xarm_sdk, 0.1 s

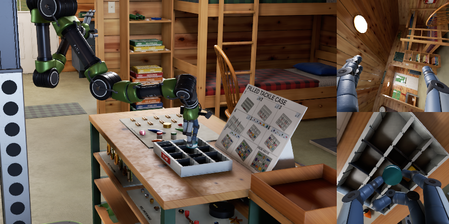R 514 -590 90, -1 -2 -100, -71 -70 2, 14, tips 0 -29 145, 12 27 147, -12 -22 97. L 410 586 433, 64 71 29, 19 22 -96, 126, tips 0 75 145, 12 -74 147, -12 -74 147. Base. Camera -250 -2331 718, 35 90 -26, 93 -36 1
right.set_servo_cartesian([514.3, -590.0, 89.6, 178.8, -0.2, -45.6])
right.set_gripper_position(97)
right.move_thumb(0.0, -28.9, 145.3)
right.move_index(11.5, 26.8, 147.2)
right.move_middle(-11.5, -21.7, 97.5)
left.set_servo_cartesian([410.2, 585.9, 433.1, -73.0, 0.2, -42.1])
left.set_gripper_position(850)
left.move_thumb(0.0, 75.2, 145.4)
left.move_index(11.5, -74.0, 146.6)
left.move_middle(-11.5, -74.0, 146.6)
base.move(0.0, 0.0, 0.0)

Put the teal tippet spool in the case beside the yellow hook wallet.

right.set_servo_cartesian([470.3, -655.1, 81.5, 178.5, -0.2, -45.7])
right.set_gripper_position(1)
right.move_thumb(0.0, -24.7, 144.4)
right.move_index(11.5, 21.5, 146.1)
right.move_middle(-11.5, -21.6, 97.5)
left.set_servo_cartesian([410.3, 585.8, 433.1, -73.1, 0.1, -42.1])
left.move_index(11.5, -74.1, 146.5)
left.move_middle(-11.5, -74.1, 146.5)
base.move(0.1, 0.1, 0.0)
